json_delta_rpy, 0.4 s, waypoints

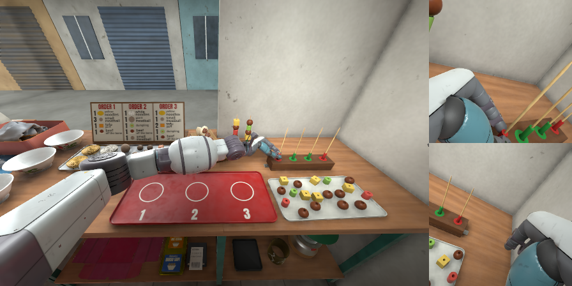R 633 -573 270, 0 0 -100, 100 0 0, 85, tips 21 -14 152, 22 128 153, 9 55 93. L 833 -192 75, -7 -89 -44, -100 6 3, 0, tips 22 -43 153, 25 -71 155, 9 -54 84. Base. Head 10 34. Camera 241 15 508, 82 14 -56, 17 -98 0

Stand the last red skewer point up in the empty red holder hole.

{"right": {"position": {"x": -10.8, "y": 56.6, "z": -35.9}, "rotation": {"roll": 5.6, "pitch": -0.2, "yaw": 0.0}, "grip": 0.54, "thumb": {"thumb_x": 0.2, "thumb_y": 15.5, "thumb_z": 1.6}, "index": {"index_x": 0.1, "index_y": -14.0, "index_z": 1.4}, "middle": {"middle_x": 0.0, "middle_y": 0.0, "middle_z": -0.2}}, "left": {"grip": 0.01, "thumb": {"thumb_x": -0.2, "thumb_y": 1.6, "thumb_z": 0.0}, "index": {"index_x": -0.1, "index_y": -1.1, "index_z": 0.0}, "middle": {"middle_x": 0.0, "middle_y": 0.0, "middle_z": 0.1}}, "base": {"forward": -0.2, "left": 0.1, "turn_left": 0.0}}
